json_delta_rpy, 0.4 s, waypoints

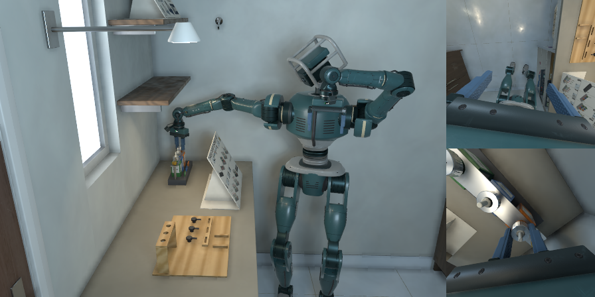R -33 -784 945, 0 0 -100, -24 -97 0, 33. L 411 68 1261, 0 0 -100, 0 -100 0, 110. Base. Camera 1857 160 1683, -89 -32 -34, -33 94 -1

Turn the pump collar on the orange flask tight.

{"right": {"position": {"x": 0.9, "y": -0.1, "z": 0.4}, "rotation": {"roll": -0.2, "pitch": -0.2, "yaw": -49.6}, "grip": 0.24}, "left": {"position": {"x": 0.2, "y": 0.0, "z": -0.3}}, "base": {"forward": 0.5, "left": 0.3, "turn_left": 0.0}}
